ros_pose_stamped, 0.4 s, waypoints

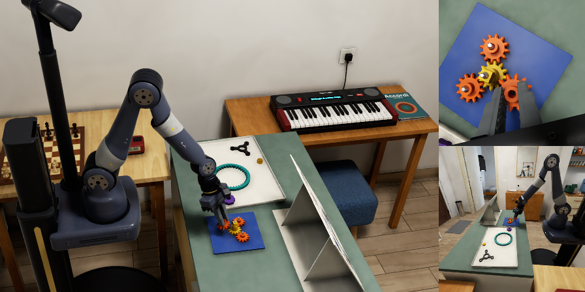R 454 -132 74, 28 -27 -92, -70 -71 0, 17. Base. Camera 140 -1382 1378, 18 77 -61, 98 -21 3
pose: {position: {x: 0.4539, y: -0.1318, z: 0.0740}, orientation: {x: 0.907, y: -0.372, z: 0.182, w: 0.072}}
gripper: {position: 0.0165}
base: {forward: 0.0000, left: 0.0000, turn_left: 0.000}

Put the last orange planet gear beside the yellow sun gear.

pose: {position: {x: 0.4540, y: -0.1318, z: 0.0638}, orientation: {x: 0.907, y: -0.372, z: 0.182, w: 0.072}}
gripper: {position: 0.0000}
base: {forward: 0.0000, left: 0.0002, turn_left: 0.000}
